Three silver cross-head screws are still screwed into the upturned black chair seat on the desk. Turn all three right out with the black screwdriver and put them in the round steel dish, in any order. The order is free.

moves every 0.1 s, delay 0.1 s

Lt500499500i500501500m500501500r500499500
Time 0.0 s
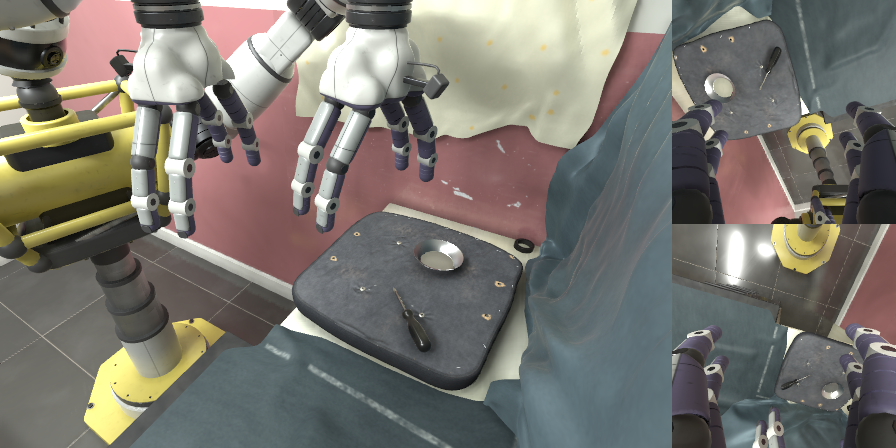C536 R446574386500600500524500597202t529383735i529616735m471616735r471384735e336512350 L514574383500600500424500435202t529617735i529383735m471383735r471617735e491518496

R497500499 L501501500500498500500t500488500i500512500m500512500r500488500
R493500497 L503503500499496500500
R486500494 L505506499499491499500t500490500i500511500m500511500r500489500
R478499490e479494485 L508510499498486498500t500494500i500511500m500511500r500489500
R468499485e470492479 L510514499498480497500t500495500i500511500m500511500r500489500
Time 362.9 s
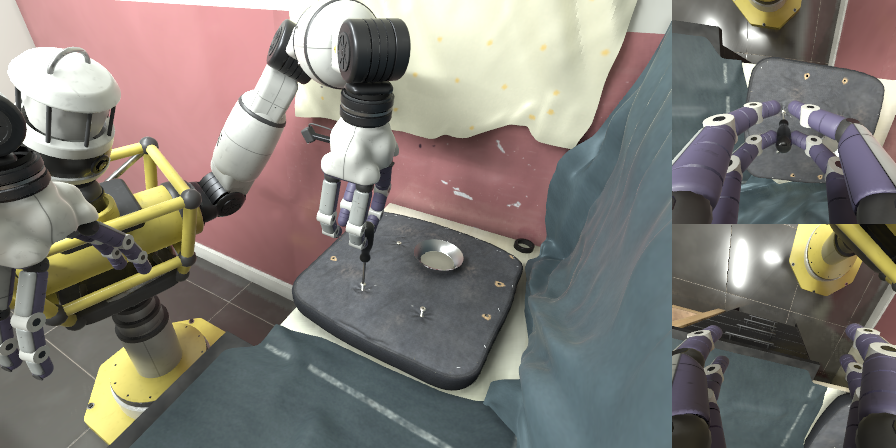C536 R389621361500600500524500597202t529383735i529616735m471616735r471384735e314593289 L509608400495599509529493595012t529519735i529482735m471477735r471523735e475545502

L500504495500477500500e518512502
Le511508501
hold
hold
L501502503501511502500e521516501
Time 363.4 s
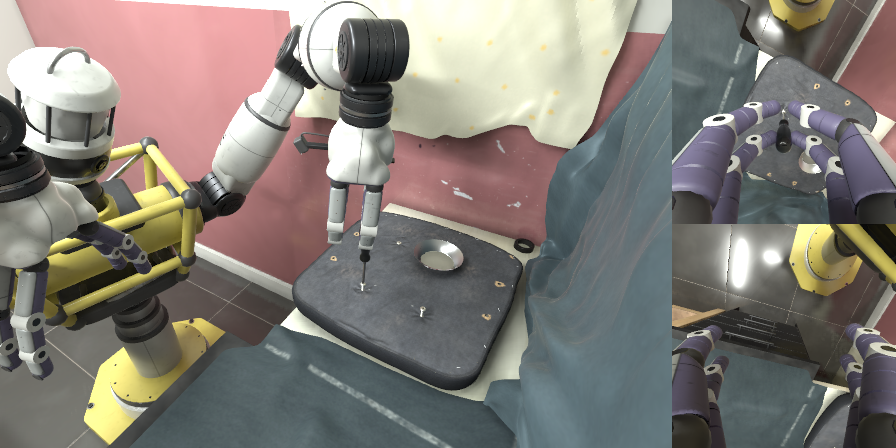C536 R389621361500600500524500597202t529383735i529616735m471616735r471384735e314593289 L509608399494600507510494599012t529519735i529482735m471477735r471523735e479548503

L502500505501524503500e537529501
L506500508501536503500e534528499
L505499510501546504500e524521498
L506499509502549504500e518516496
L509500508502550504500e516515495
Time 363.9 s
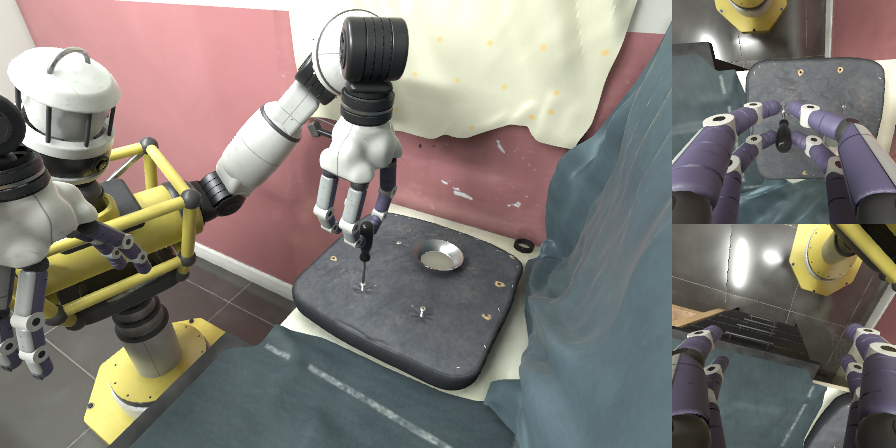C536 R390621361500600500524500597202t529383735i529616735m471616735r471384735e314593289 L511608403496599512573495568012t529519735i529482735m471477735r471523735e494560504

L510501505502548503500
L511501504501547503500e509510495
L511501502501545503500e503504497
L510500500501545502500e501501497
L509500498501544501500e501500497
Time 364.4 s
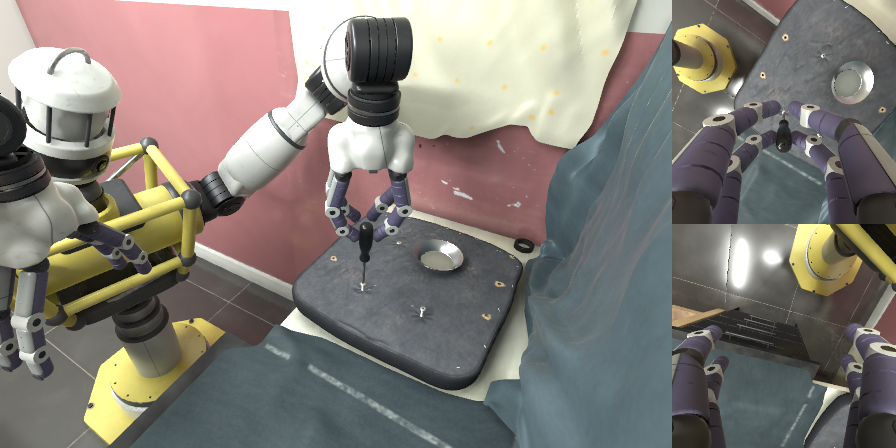C536 R390622361500600500524500597202t529383735i529616735m471616735r471384735e314593289 L516608405501599514600500495012t529519735i529482735m471477735r471523735e499565503

L509500496501545502500e503503497
L509500495501546502500e505506497
L509501494501546502500e507508498
L507501492500547502500e509510498
L505501490500548503500e509511498
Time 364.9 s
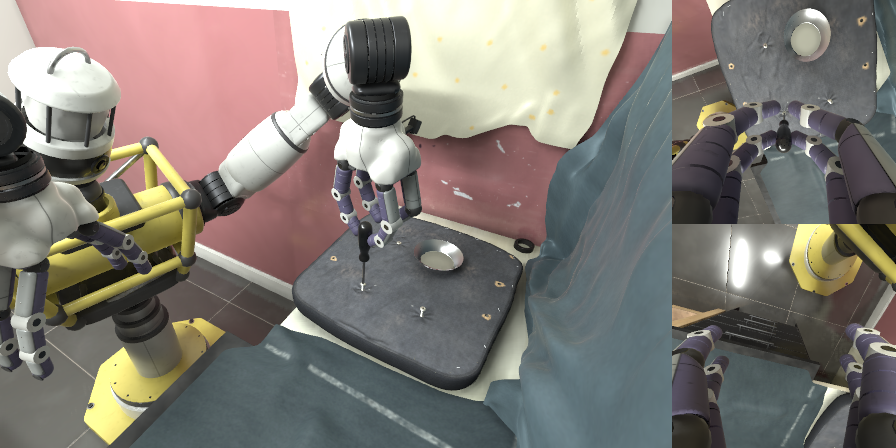C536 R389621361500600500524500597202t529383735i529616735m471616735r471384735e314593289 L521608402507599512559505420012t529519735i529482735m471477735r471523735e501568501

L503501490500549503500e510512497
L502501489500548502500e510512496
L499501489500549502500e509512496
L497501489500548503500e508511496
L496501490501547503500e508511495
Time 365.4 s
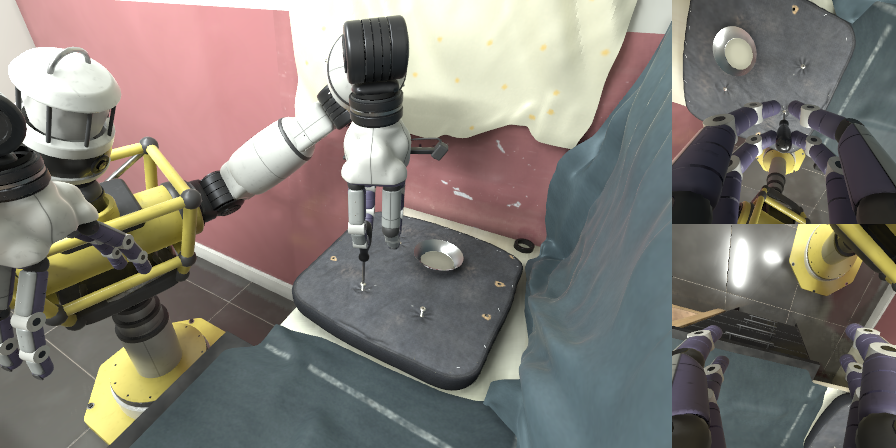C536 R389622361500600500524500597202t529383735i529616735m471616735r471384735e314593289 L522608396509599504470507405012t529519735i529482735m471477735r471523735e506574499

L494501492501548503500e508511495
L492501492500549503500e507510496
L491501494500549504500e505508498
L490501495501549504500e504507496
L489500498501549503500e502503498
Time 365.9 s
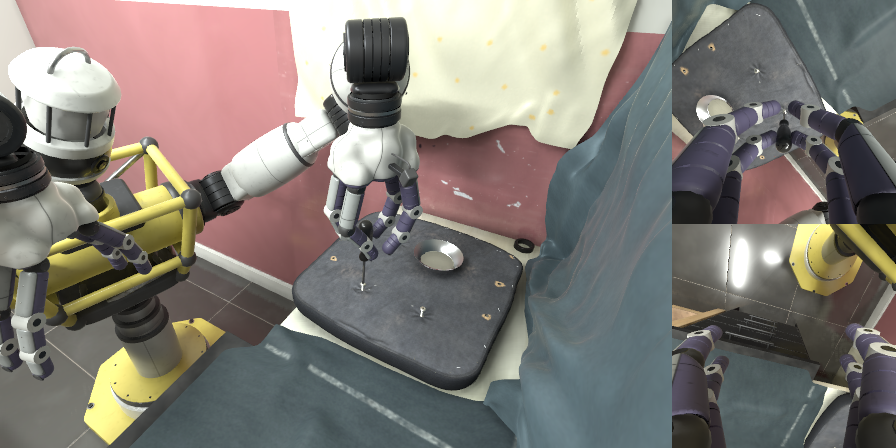C536 R390622361500600500524500597202t529383735i529616735m471616735r471384735e314593289 L518609392504600499406503467012t529519735i529482735m471477735r471523735e510580497

L489500499500548503500e500500500
L489500502500548504500e499498502
L490501504501547504500e498497502
L491500505501546503500e496494502
L493500505501540503500e495493503
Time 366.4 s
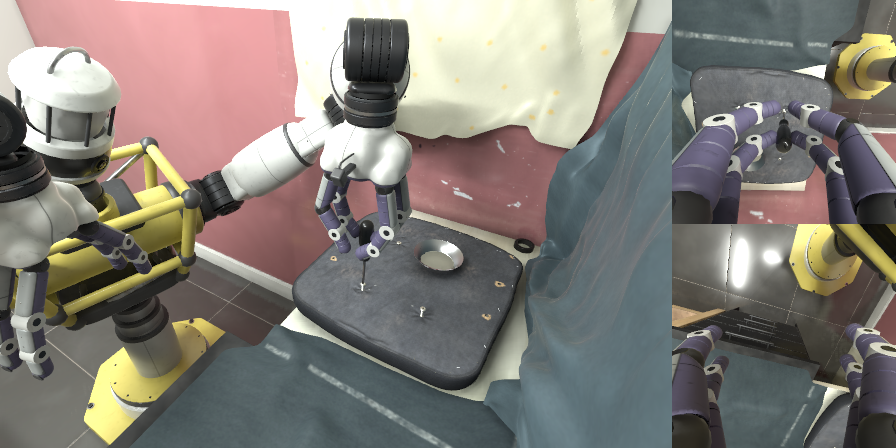C536 R389622361500600500524500597202t529383735i529616735m471616735r471384735e314593289 L511609393497600500422497562012t529519735i529482735m471477735r471523735e510579497

L495501505501530502500e496494503
L499503501500506501500e497495504
L503504497500482499500
L507504495500463498500
L509504494499452497500e492489507
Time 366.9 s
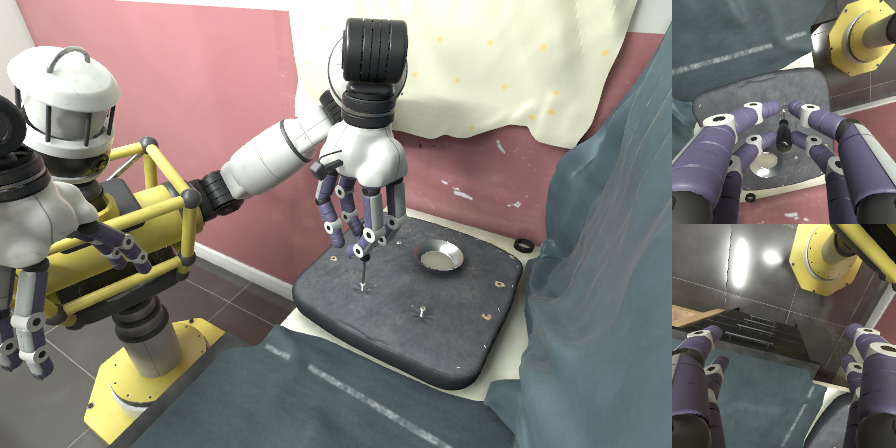C536 R389622361500600500524500597202t529383735i529616735m471616735r471384735e314593289 L511609393496600501426497568012t529519735i529482735m471477735r471523735e508576498

L511504495499448497500e490487509
L512504497498447497500e491488509
L513503499498447497500e491488509
L513503502498447496500e490487509
L512503504498448496500e489487510
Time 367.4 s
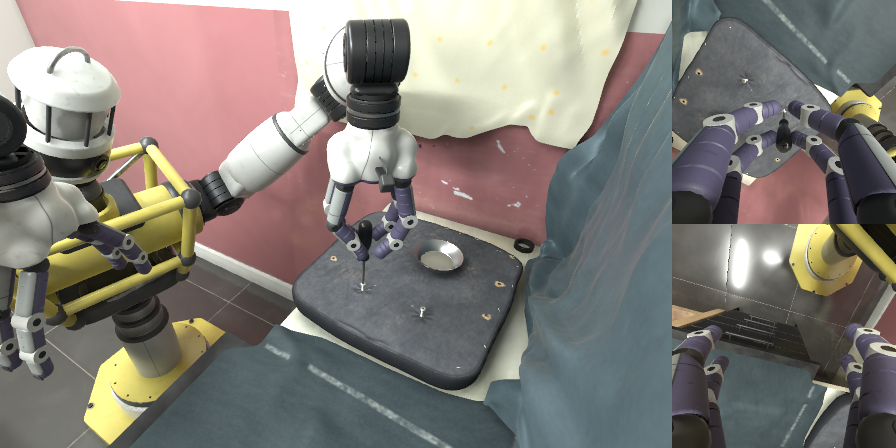C536 R389622361500600500524500597202t529383735i529616735m471616735r471384735e314593289 L517609391503600500403502478012t529519735i529482735m471477735r471523735e502569500

L511503506498449496500e488487509
L510503508498448495500e487486508
L507503509499448495500e486486507
L506503511499447495500e485485506
L504503511499448495500e484484505
